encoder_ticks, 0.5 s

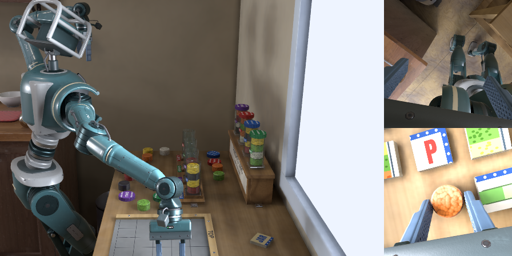R joints 93 105 -115 46 -95 62 -115, 73 -866 27, -17 -34 -93, -88 47 -2, 47. L joints 13 136 32 114 -28 103 -139, 240 258 414, 0 0 -100, 0 -100 0, 110. Torso joints 397. Base. Camera -446 -1796 761, 50 81 -31, 85 -52 2
3106,3248,737,2575,965,2751,739,47,2196,3591,2415,3347,1730,3217,461,110,397,0,0,2048

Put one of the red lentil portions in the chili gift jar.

3079,3266,805,2616,931,2787,751,40,2196,3590,2415,3347,1730,3217,461,110,397,0,0,2048
